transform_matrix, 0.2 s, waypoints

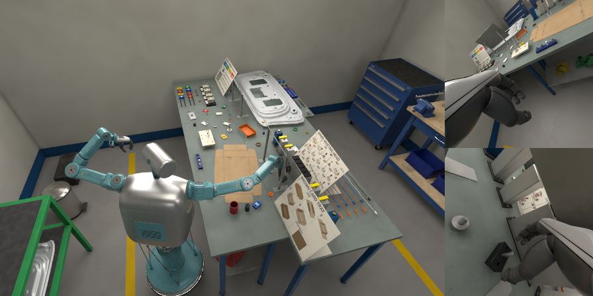R 473 -798 64, -19 -21 -96, 73 -68 1, 68, tips 15 5 125, 24 88 125, 6 88 125. L 412 335 247, 0 0 -100, -78 62 0, 26, tips 15 -26 124, 24 -68 125, 6 -67 125. Base. Camera -769 -482 1466, 72 9 -69, 12 -99 0
right matrix: 0.654 0.734 -0.186 0.473 0.703 -0.680 -0.210 -0.798 -0.280 0.006 -0.960 0.064; gripper: 0.068; thumb: 0.015 0.005 0.125; index: 0.024 0.088 0.125; middle: 0.006 0.088 0.125
left matrix: -0.623 -0.783 0.000 0.412 -0.783 0.623 0.000 0.335 0.000 0.000 -1.000 0.247; gripper: 0.026; thumb: 0.015 -0.026 0.124; index: 0.024 -0.068 0.125; middle: 0.006 -0.067 0.125
base: 0.000 0.000 0.000

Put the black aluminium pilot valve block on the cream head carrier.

right matrix: 0.655 0.733 -0.182 0.473 0.705 -0.680 -0.201 -0.798 -0.271 0.003 -0.963 0.034; gripper: 0.065; thumb: 0.015 0.007 0.125; index: 0.024 0.085 0.125; middle: 0.006 0.085 0.125
left matrix: -0.615 -0.788 -0.004 0.413 -0.788 0.615 0.001 0.335 0.002 0.004 -1.000 0.247; thumb: 0.015 -0.026 0.125; index: 0.024 -0.067 0.125; middle: 0.006 -0.066 0.125
